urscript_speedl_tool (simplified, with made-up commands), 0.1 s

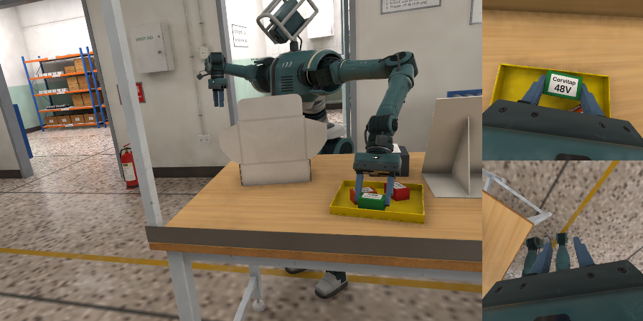R -127 182 1607, -6 100 -5, -54 1 84, 41. L 299 375 794, -32 80 -51, -84 0 54, 61. Base. Camera 414, -3 28 96, 99 11 0

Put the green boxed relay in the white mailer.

right: speedl(in_tool([0.000, 0.000, 0.000, 0.00, 0.00, 0.00]), a=5)
right: rq_move(160)
left: speedl(in_tool([-0.052, 0.041, -0.206, 0.06, -0.48, -0.23]), a=5)
left: rq_move(136)
set_base([0.000, 0.000, 0.00])
